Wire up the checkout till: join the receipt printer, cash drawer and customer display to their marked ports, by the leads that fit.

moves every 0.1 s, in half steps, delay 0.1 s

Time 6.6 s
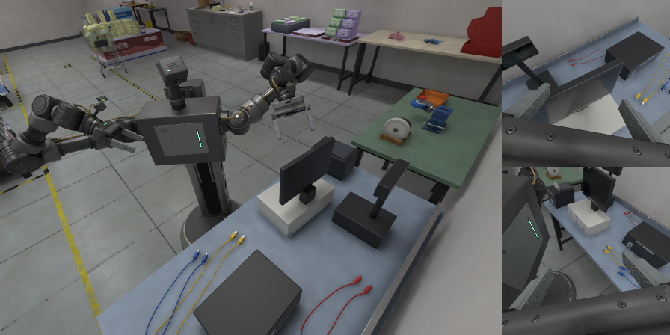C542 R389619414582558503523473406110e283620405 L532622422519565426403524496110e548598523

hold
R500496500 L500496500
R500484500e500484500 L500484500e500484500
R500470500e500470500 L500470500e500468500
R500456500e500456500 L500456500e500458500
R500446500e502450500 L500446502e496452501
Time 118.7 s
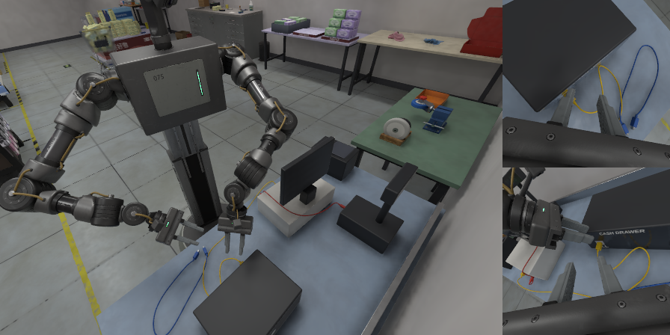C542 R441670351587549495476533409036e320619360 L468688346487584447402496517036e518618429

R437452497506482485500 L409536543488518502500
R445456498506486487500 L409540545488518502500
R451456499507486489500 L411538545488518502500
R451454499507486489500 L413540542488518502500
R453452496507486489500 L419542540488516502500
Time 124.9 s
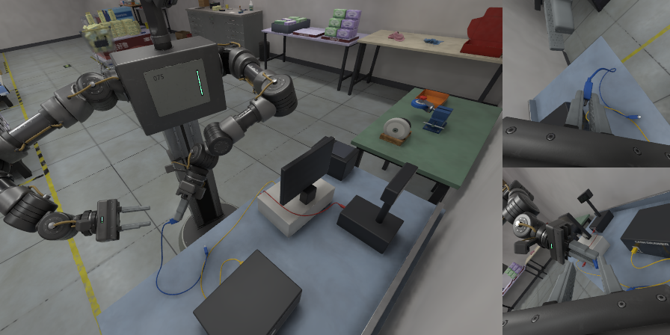C542 R415638350592523531517549414036e300598365 L430648355457566439502568573011e515577417

R504498501502498498500 L495442495483528480500
R504498501502498498500 L495458495483528482500
R505498503 L495472497485526482500
R505498503500498498500 L500484498488522484500
L500490498488518488500
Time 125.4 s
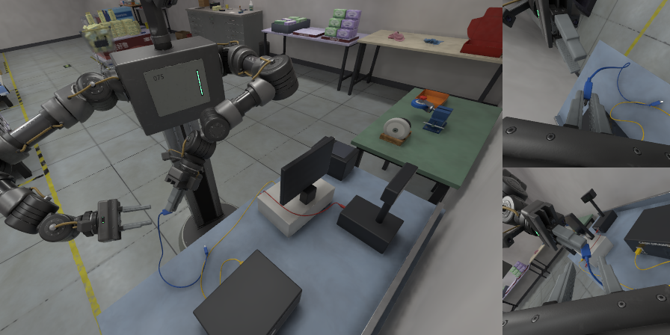C542 R416638350592521533519549415036e301599365 L429638353454566441530575559011e514566417

R502500502502498500500 L500494500491514491500
L500498500493510495500
hold
hold
hold
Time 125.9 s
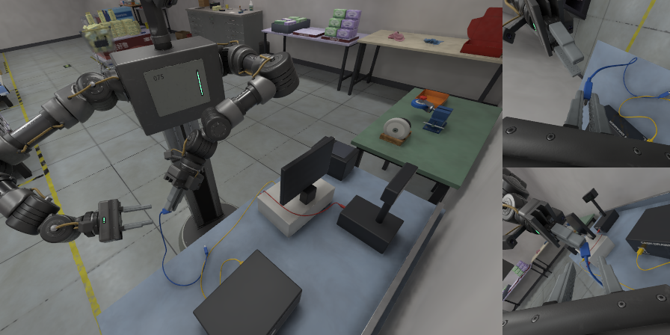C542 R416638351592520534520550416036e301599364 L428637353452565441538576553011e515566418

hold
B499500505
B498500514
R502500502 B496500526
L505498503 B495500538
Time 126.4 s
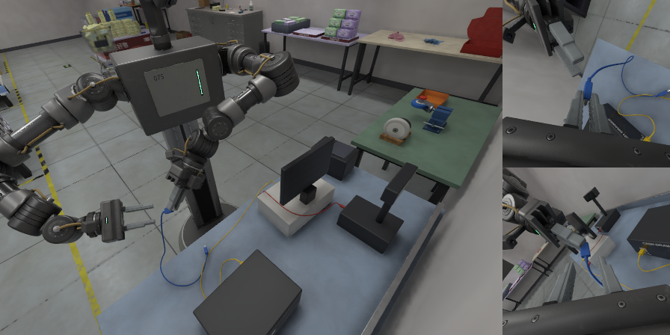C542 R420638351591520537523550417036e305599361 L432638354454565439536576554011e516566422

R506498503 L505498503500500500500 B493500548
L505498503 B492500557
B490499565
R500500502 B489499572
B489499576
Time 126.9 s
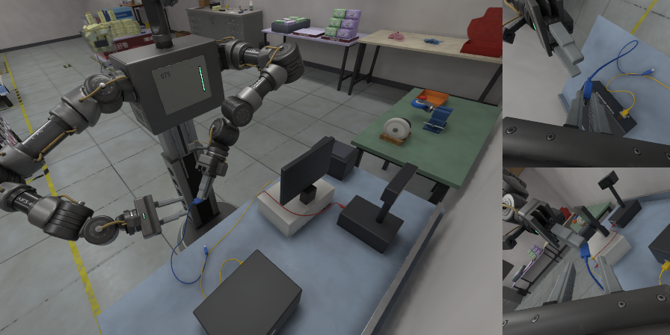C542 R446638361580520556541550424036e331599345 L457637366468565431523576561011e524565450

L502498502 B489499579
L502500502 B488499581
B488499580
B488499578
B489499574
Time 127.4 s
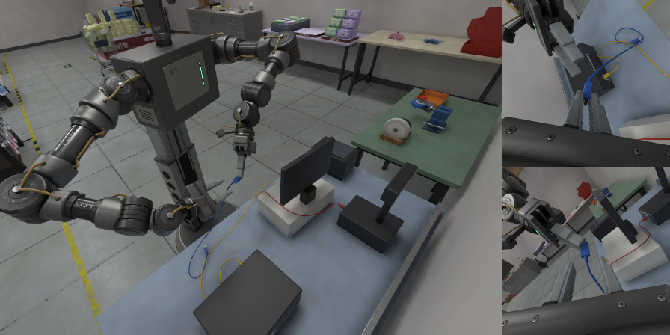C542 R476638382561520577561550439036e370599333 L485637391490565425505576565011e525566490

B490499567
B491499560
L500500498 B492499552
B494500541
L498498498 B496500530
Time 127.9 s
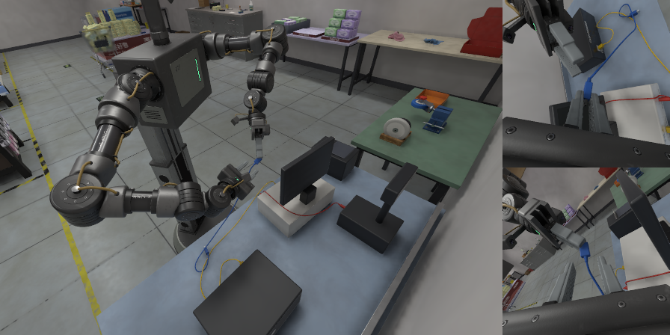C542 R492638402543520588573550453036e399599332 L500637412506565424491576564011e518566518

R497500496 L497500496 B497500519
B499500509
hold
hold
R500500500 L500500500
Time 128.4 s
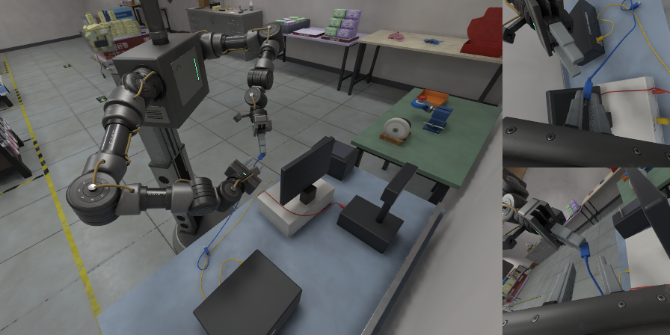C542 R494638405540520589574550455036e404599332 L501637415509565425489576564011e516566522

hold
hold
hold
R500500502500500500494
R506504517
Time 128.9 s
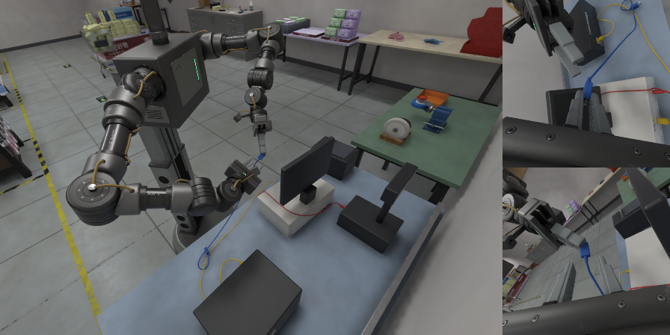C542 R494638405540520589574550455036e404599332 L501637415509565424489576564011e516566522

R515508532498502500500
R518508540
R515506538
R512506529
R509506519
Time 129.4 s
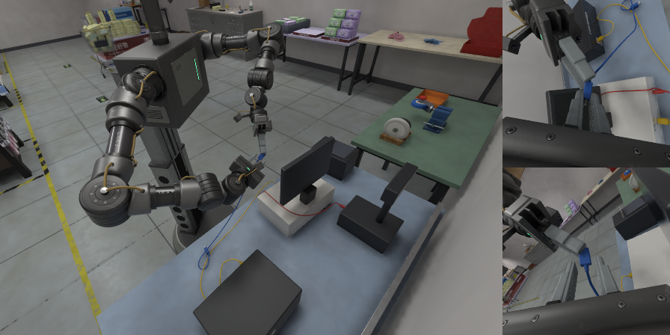C542 R498640414541521589574550454030e409604334 L501637416509565424489576564011e516566522

R503502510
R501500506
R501500504
hold
R500500500500500500470
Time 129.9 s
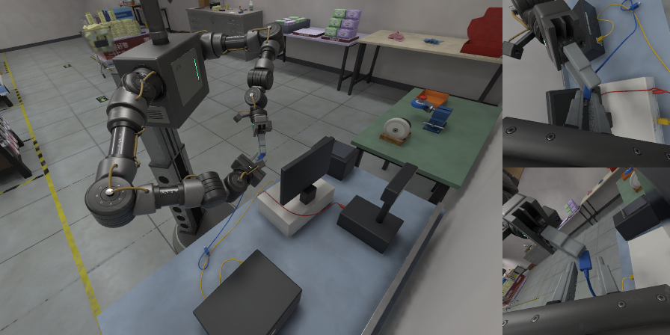C542 R499640415541521589574550454030e410605334 L501637415509565424489576564011e516566522

hold
R500500500
hold
L500500500500500500525
hold
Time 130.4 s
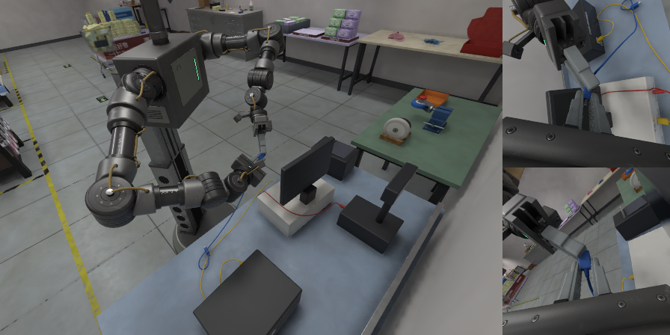C542 R499640415541521589574550454017e410605335 L501638415509565424489576564012e516566522

hold
hold
L499498504
L498488514
L498476527
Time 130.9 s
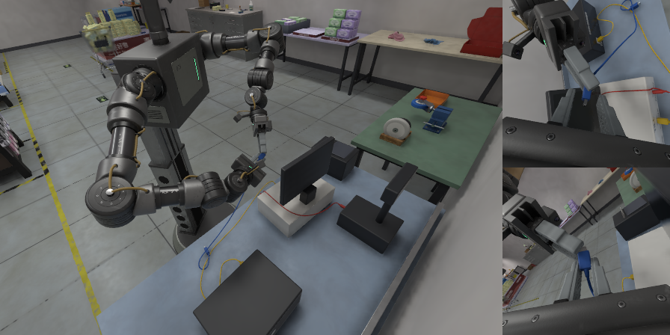C542 R499640415541521589574550454017e410605335 L501636417509565424489576564036e516565523

L495466539
R500500502500502500500 L496464545
R502502502496508503500 L500478532500498502500
R506506503493514507500 L510498515501494506500
R513514506491522509500 L527514508499490510500
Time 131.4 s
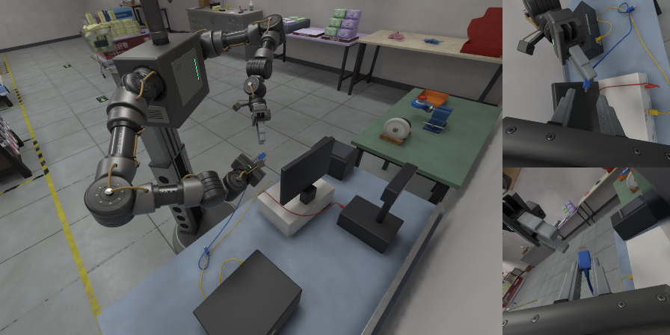C542 R499641415545524586570550449017e409604334 L501631425509565425486576564036e517560530

R519524509489528512500 L542524510500486514500
R526530515488530514500 L555530517501482518500
R529532518486530514500 L564534521501480520464
R529534522486532514500 L568536523501478520500
R527536520486532514500 L570536523499478518500
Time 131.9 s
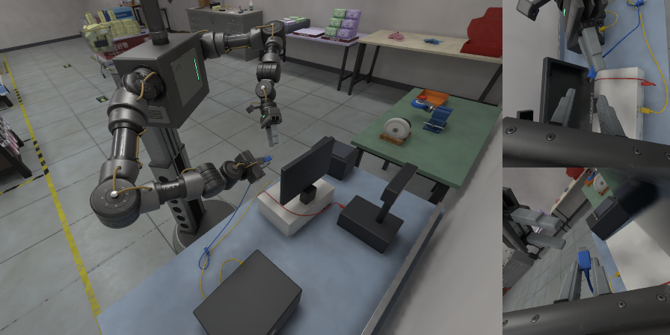C542 R506648419562539568548550428017e412608336 L516638429511567427464572560035e520568537

R527538522488530514500 L568538521499480520500
R528538524488528512500 L568538521501480520500
R530538530488528512500 L563536519501480520500
R531538534488528512500 L559536520499480518500
R530538540487528510500 L555534521499480518500
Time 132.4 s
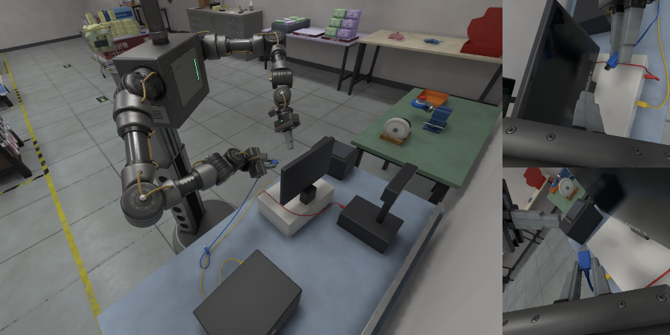C542 R514660427572554543519545413017e424619343 L534649434512569428440562550000e521577542

R531540546487528510500 L551534521499482518500
R532542554487530510500e576552568 L547534520499484518500
R535544562487530508500e580554582 L545536520499484518500
R536546572487530508500 L541536520499482520500
R537550576487530508500 L537536519499484520500
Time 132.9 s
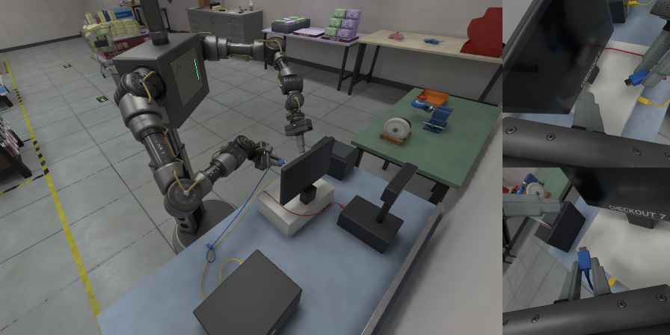C542 R523670441576562520494537407017e444633363 L545658439510570429424552540000e521585544

R535554576487532508500 L533538518499486518500
R532556570487532508500 L529538516498486514500
R526558557485532506500 L522542513498488512500
R522558545485534506500 L518546510498490512500
R517560534485534508500 L513548508497494510500
